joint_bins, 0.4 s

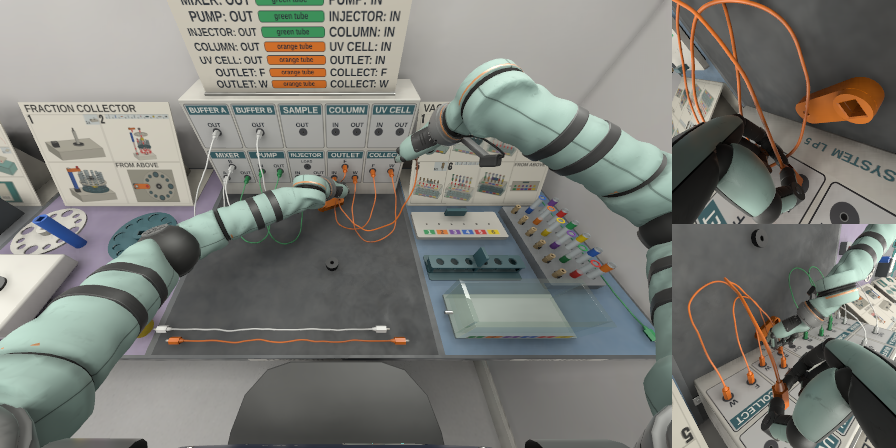R joints 71 61 -45 111 94 -86 -25, 547 -172 1100, 71 -28 -65, 0 92 -40, 4, tips 15 27 91, 15 49 91, 6 38 52. L joints 64 25 -61 75 34 -44 -41, 659 4 924, 94 14 -31, 1 90 43, 0, tips 16 -32 88, 15 -50 90, 6 -36 56. Torso joints 269. Base. Head 0 46. Camera 119 -2 1391, 62 0 -78, 0 -100 0

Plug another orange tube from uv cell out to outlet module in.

128 127 128 127 128 128 127 0 128 128 128 128 128 128 128 128 128 130 126 127 121 130 133 124 0 129 125 126 129 130 126 128 127 127 128 128 128 128 128 128
